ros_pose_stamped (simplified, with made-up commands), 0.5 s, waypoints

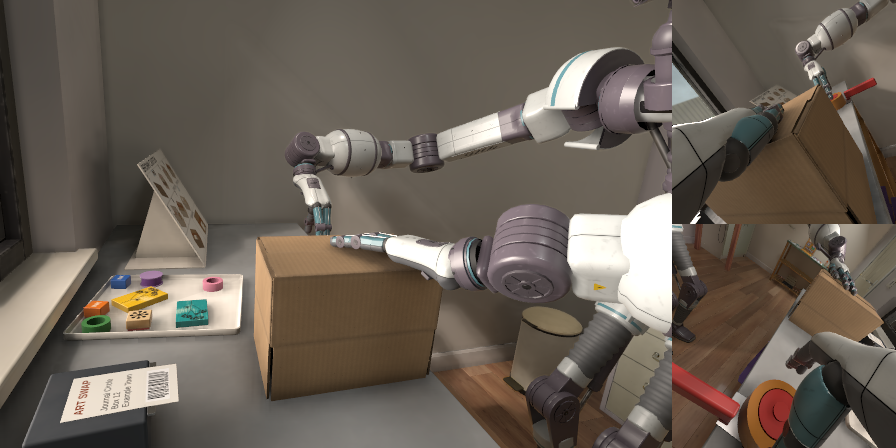R 681 -436 866, 0 -1 -100, 0 100 -1, 119, tips 21 -19 149, 29 133 152, 5 135 152. L 714 69 905, 18 -40 -90, -37 82 -44, 33, tips 65 -130 92, 38 -177 119, 6 -190 126. Base. Camera 997 587 1177, -33 -91 -25, -94 32 7
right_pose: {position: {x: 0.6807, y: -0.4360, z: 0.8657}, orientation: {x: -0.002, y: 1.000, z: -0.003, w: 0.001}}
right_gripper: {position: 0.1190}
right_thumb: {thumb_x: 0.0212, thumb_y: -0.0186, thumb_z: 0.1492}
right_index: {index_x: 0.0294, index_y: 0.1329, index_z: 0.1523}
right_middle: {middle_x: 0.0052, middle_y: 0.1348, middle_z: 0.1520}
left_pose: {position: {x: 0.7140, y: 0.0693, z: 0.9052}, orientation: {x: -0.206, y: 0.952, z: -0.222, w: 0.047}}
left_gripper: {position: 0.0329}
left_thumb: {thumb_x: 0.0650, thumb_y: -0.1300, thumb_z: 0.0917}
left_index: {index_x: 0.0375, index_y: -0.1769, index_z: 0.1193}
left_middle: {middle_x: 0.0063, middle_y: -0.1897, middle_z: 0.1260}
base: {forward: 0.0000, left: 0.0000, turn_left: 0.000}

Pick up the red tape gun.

right_pose: {position: {x: 0.6454, y: -0.4436, z: 0.8621}, orientation: {x: 0.003, y: 1.000, z: 0.030, w: -0.001}}
right_gripper: {position: 0.1143}
right_thumb: {thumb_x: 0.0211, thumb_y: -0.0093, thumb_z: 0.1534}
right_index: {index_x: 0.0294, index_y: 0.1205, index_z: 0.1548}
right_middle: {middle_x: 0.0054, middle_y: 0.1255, middle_z: 0.1552}
left_pose: {position: {x: 0.7135, y: 0.0736, z: 0.8927}, orientation: {x: -0.206, y: 0.957, z: -0.201, w: 0.044}}
left_gripper: {position: 0.0179}
left_thumb: {thumb_x: 0.0647, thumb_y: -0.1296, thumb_z: 0.0925}
left_index: {index_x: 0.0371, index_y: -0.1730, index_z: 0.1245}
left_middle: {middle_x: 0.0059, middle_y: -0.1799, middle_z: 0.1359}
base: {forward: 0.0000, left: -0.0001, turn_left: 0.000}
